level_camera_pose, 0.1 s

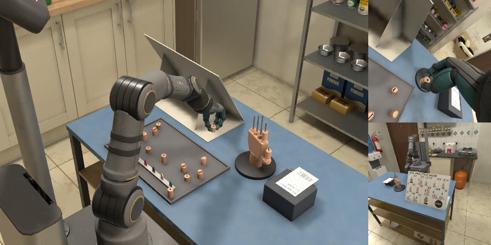R 89 936 1242, 0 100 0, 84 0 55, 11, tips 13 27 105, 20 51 106, 6 50 106. Base. Camera 1111, 0 59 80, 100 0 0
R522734560500600500584500555011t500500500i500500500m500500500 B500500500

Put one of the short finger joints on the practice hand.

R536723558500600500587500549000t500506499i499496499m500496499
